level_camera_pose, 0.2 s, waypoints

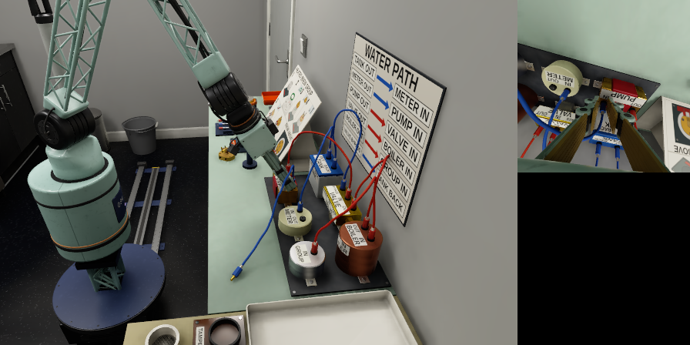R 86 617 895, 50 86 11, -25 2 97, 23. Camera 701, 0 55 84, 100 0 0
R521654474550586511475502597023

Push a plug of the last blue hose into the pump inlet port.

hold
